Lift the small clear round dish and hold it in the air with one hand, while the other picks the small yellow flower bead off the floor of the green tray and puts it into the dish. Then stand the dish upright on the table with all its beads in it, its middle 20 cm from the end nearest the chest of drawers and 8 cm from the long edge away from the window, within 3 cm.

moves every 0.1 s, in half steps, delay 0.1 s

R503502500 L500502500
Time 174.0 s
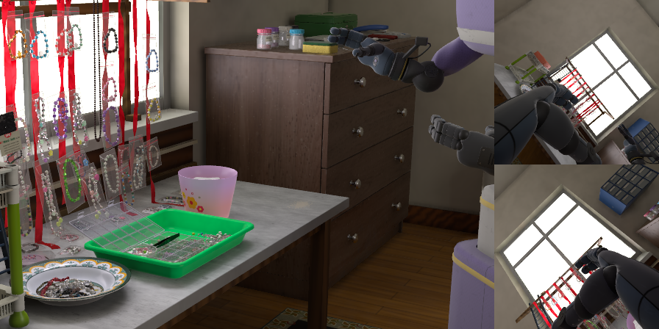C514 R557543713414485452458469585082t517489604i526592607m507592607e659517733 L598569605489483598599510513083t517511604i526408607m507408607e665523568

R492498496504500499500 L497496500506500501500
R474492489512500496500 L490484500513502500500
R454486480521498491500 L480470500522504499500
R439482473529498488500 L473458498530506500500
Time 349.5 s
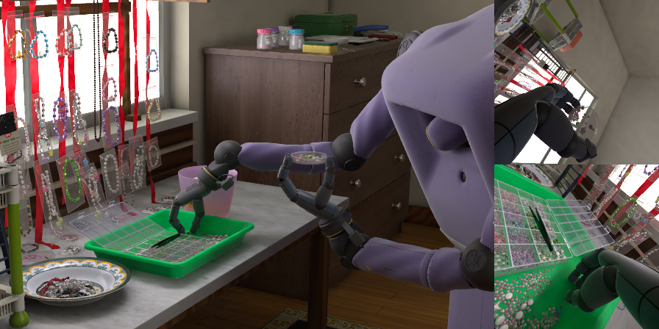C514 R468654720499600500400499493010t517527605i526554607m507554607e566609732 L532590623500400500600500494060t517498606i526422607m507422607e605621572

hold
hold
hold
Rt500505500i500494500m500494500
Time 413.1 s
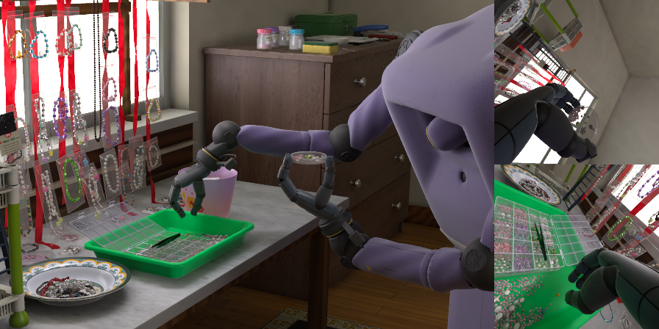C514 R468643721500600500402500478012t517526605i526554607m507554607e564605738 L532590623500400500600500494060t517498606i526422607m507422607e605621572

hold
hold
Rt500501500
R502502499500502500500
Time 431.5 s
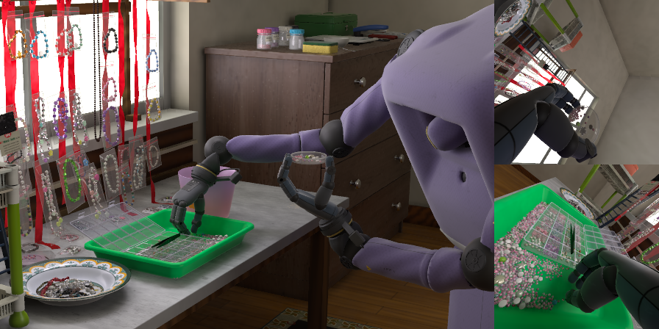C514 R469654718500600500422500437011t516527606i526553607m507553607e559602737 L532590623500400500600500494060t517498606i526422607m507422607e605621572

hold
hold
hold
hold
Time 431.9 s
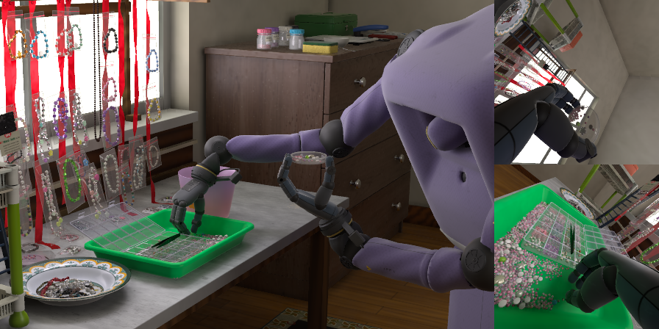C514 R469653718500600500422500437011t516527606i526553607m507553607e559602737 L532590623500400500600500494060t517498606i526422607m507422607e605621572

R502502499
R502504499499502498500
hold
R503500500500500500500
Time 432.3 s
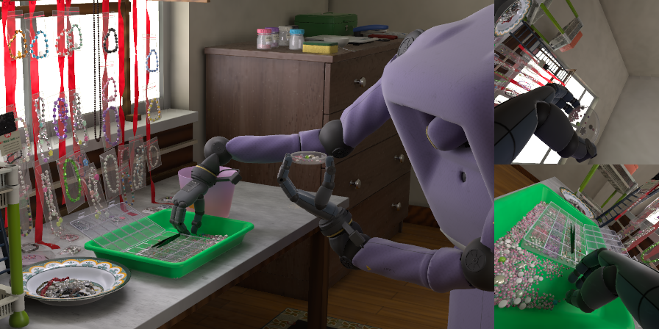C514 R469654718500600500421500438011t516527606i526553607m507553607e559602737 L532590623500400500600500494060t517498606i526422607m507422607e605621572

R503500500
Rt500505500i500494500m500494500
hold
Rt500505500i500494500m500494500
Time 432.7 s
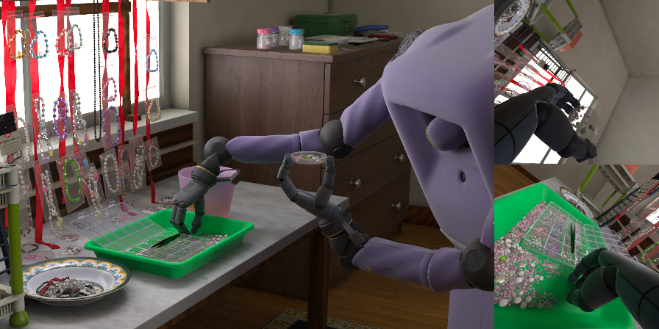C514 R469654718500600500422500438006t517529606i526551607m507551607e559602737 L532590623500400500600500494060t517498606i526422607m507422607e605621572

Rt500505500i500494500m500494500
Rt500505500i500494500m500494500
Rt500502500i500499500m500499500
Rt501510497i500493497m500496498
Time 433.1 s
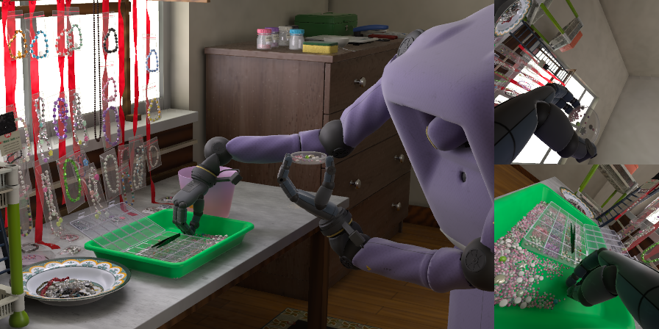C514 R469654718500600500422500438000t517533606i526544607m507544607e559602737 L532590623500400500600500494060t517498606i526422607m507422607e605621572

Rt502516494i500490494m500495497
Rt504530484i500480487m500489494
Rt504529484
Rt505531481i500478485m500487493
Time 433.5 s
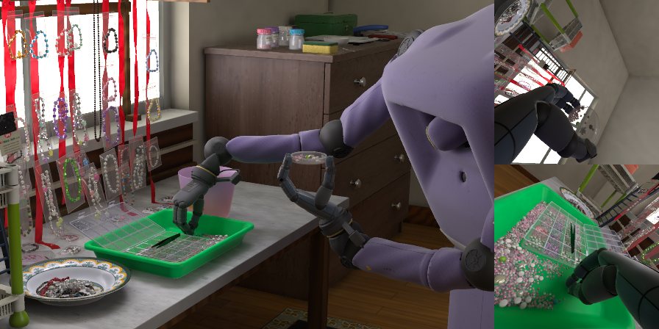C514 R469654718500600500422500438000t517538605i526543606m507543606e559602737 L532590623500400500600500494060t517498606i526422607m507422607e605621572

hold
hold
Rt502515492i500489493m500495497
Rt502514493i500490494m500496497
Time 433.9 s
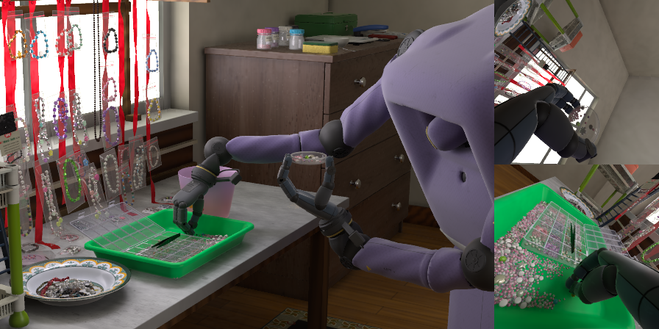C514 R469654718500600500422500438000t517540604i526541606m507541606e559602737 L532590623500400500600500494060t517498606i526422607m507422607e605621572

Rt502516492i500489493m500495497
Rt503522489i500485491m500493496
Rt504524487i500483489m500491495
hold
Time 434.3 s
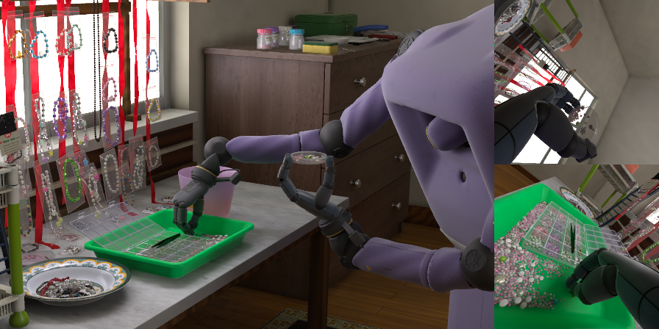C514 R469654718500600500422500438000t517539604i526542606m507542606e559602737 L532590623500400500600500494060t517498606i526422607m507422607e605621572

Rt503522488i500484490m500492495
Rt503521489i500485490
hold
Rt503520490i500486491m500493496
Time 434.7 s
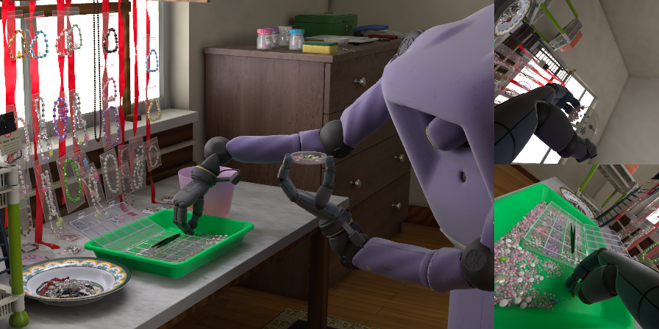C514 R469654718500600500422500438000t517540604i526542606m507542606e559602737 L532590623500400500600500494060t517498606i526422607m507422607e605621572

Rt502515492i500489493m500495497
Rt501509495i500493496m500498499
Rt500504498i500497499m500500499
Rt500499499i500501500m500502501
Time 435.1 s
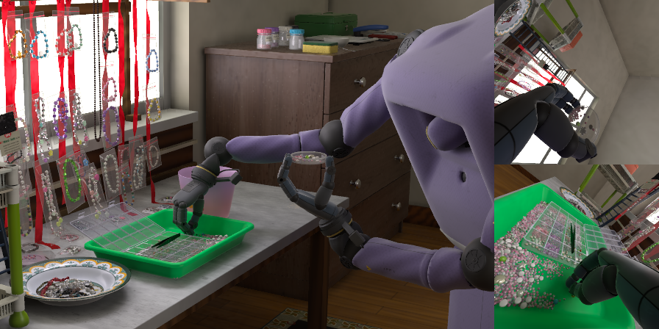C514 R469654718500600500422500438000t517539604i526543606m507543606e559602737 L532590623500400500600500494060t517498606i526422607m507422607e605621572

Rt500498500
hold
hold
hold
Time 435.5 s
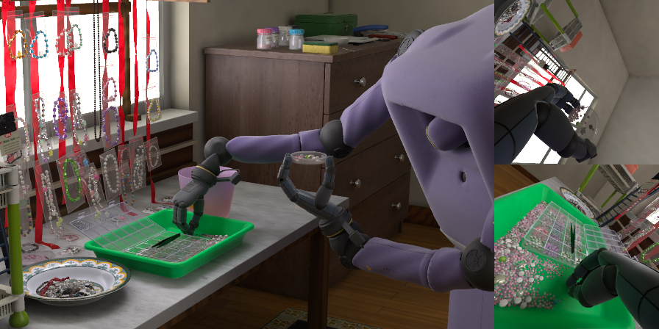C514 R469654718500600500422500438000t517536604i526544606m507544606e559602737 L532590623500400500600500494060t517498606i526422607m507422607e605621572

hold
hold
hold
hold
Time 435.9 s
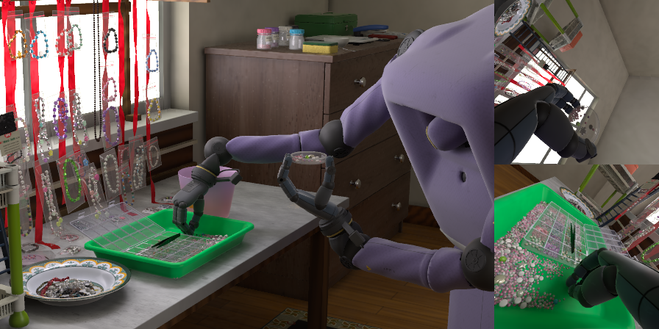C514 R469654718500600500422500438000t517536604i526544606m507544606e559602737 L532590623500400500600500494060t517498606i526422607m507422607e605621572

Rt501500499m500501500
hold
Rm500501501
hold
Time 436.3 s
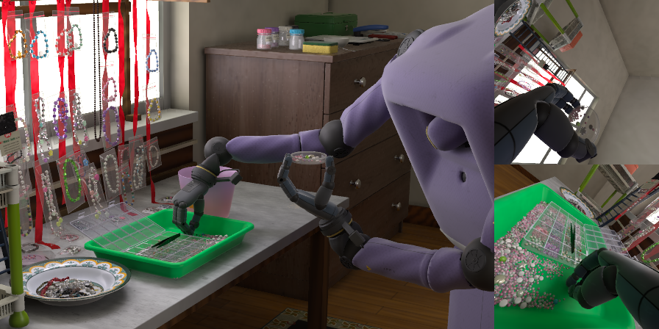C514 R469654718500600500422500438000t517536604i526544606m507544606e559602737 L532590623500400500600500494060t517498606i526422607m507422607e605621572

hold
hold
hold
hold
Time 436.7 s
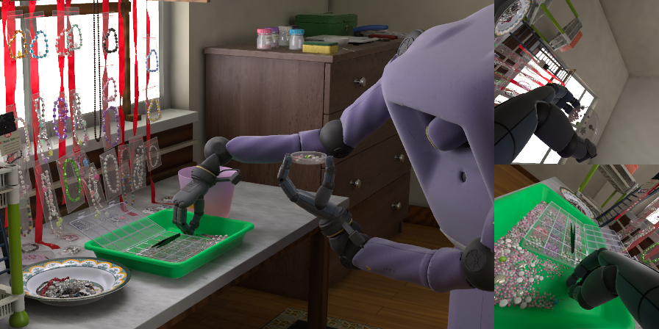C514 R469654718500600500422500438000t517536603i526544606m507544606e559602737 L532590623500400500600500494060t517498606i526422607m507422607e605621572

Rm500501500
hold
hold
hold
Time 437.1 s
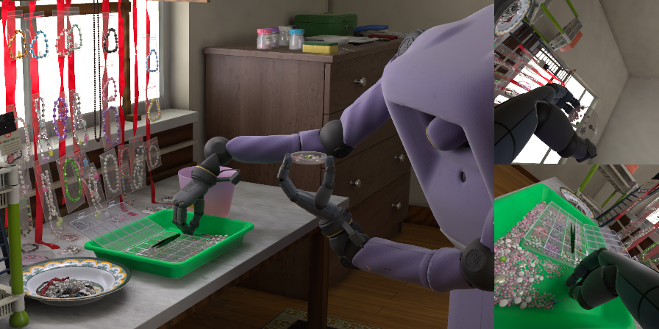C514 R469654718500600500422500438000t517536603i526544606m507544606e559602737 L532590623500400500600500494060t517498606i526422607m507422607e605621572

Rm500500501
hold
R502498499
hold
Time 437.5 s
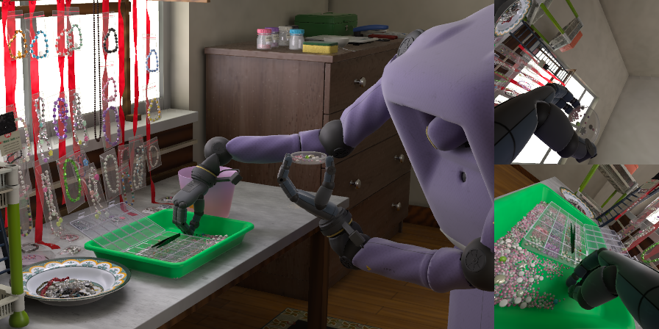C514 R469654718500600500422500438000t517536603i526544606m507544606e559602737 L532590623500400500600500494060t517498606i526422607m507422607e605621572

R502498499
hold
Rt501501500m500499500
hold
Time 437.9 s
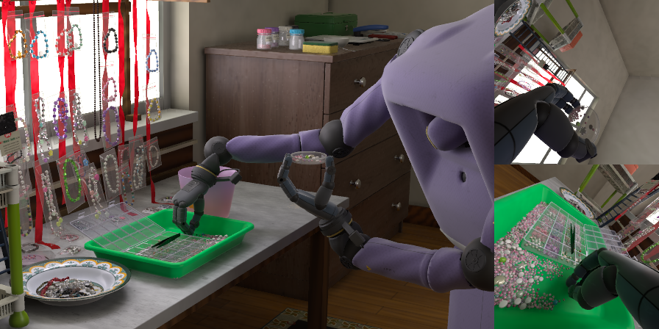C514 R469654718500600500422500438000t517535603i526544606m507544606e559602737 L532590623500400500600500494060t517498606i526422607m507422607e605621572

hold
hold
hold
hold
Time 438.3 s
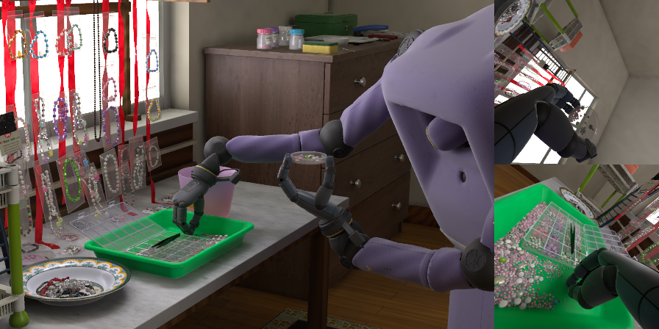C514 R469654718500600500422500438000t517535604i526544606m507544606e559602737 L532590623500400500600500494060t517498606i526422607m507422607e605621572

hold
hold
hold
hold
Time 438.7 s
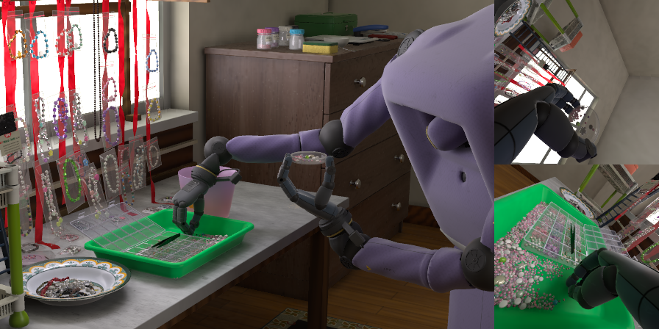C514 R469654718500600500422500438000t517535604i526544606m507544606e559602737 L532590623500400500600500494060t517498606i526422607m507422607e605621572

hold
R502498499
R502496499m500499500
R501494502
